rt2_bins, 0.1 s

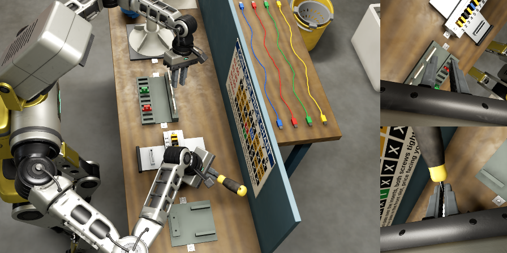R 537 -182 967, 60 4 -80, -57 -68 -46, 5. L 480 153 1018, -11 -33 -94, -89 -38 23, 22. Base. Camera 269 -711 2166, 16 51 -85, 98 -18 8

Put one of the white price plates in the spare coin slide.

0 132 124 122 133 132 116 255 127 132 123 128 121 115 204 128 128 128
